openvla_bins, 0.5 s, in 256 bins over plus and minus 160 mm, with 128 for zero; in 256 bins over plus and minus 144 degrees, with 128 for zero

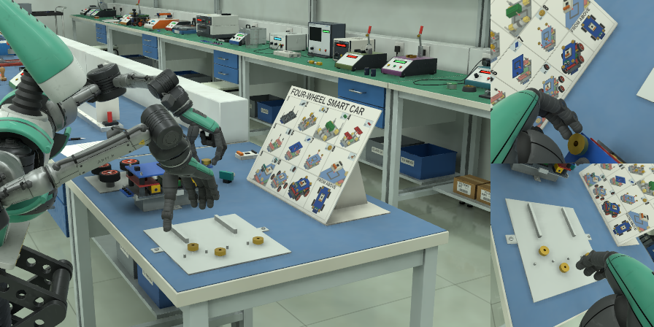R -117 98 1305, 1 96 27, 34 -25 91, 96, tips 15 -21 118, 21 114 119, 4 115 121, -12 116 117, -27 111 98. L -102 -11 1786, 0 96 27, -100 1 -3, 29, tips 15 -25 124, 24 -69 125, 6 -69 125, -10 -40 63, -22 -39 57. Base. Camera 583, -1 -96 -27

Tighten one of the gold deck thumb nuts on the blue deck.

128 128 128 128 128 128 255 128 128 128 128 128 128 128 128 128 128 128 128 128 128 128 129 128 128 128 98 119 77 128 128 128 128 128 128 128 128 128 128 127 129 129 128 129 128 128 128
